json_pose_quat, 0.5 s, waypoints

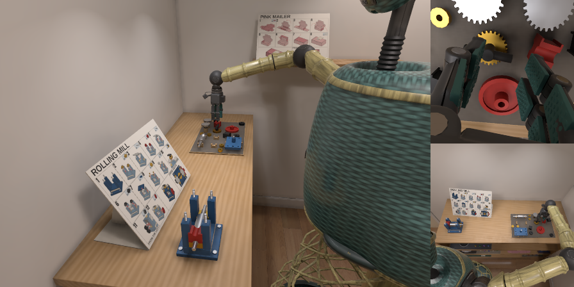R 854 -434 104, 0 1 -100, 27 -96 -1, 47. Base. Camera 43 771 624, 51 -74 -44, -83 -56 -1
{"arm": {"position": [0.854, -0.434, 0.104], "rotation": [0.005, -0.990, -0.138, 0.000], "gripper": 0.047}, "base": [0.000, 0.000, 0.000]}

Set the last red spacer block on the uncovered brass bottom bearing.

{"arm": {"position": [0.884, -0.484, 0.085], "rotation": [0.001, -0.991, -0.137, -0.004]}}
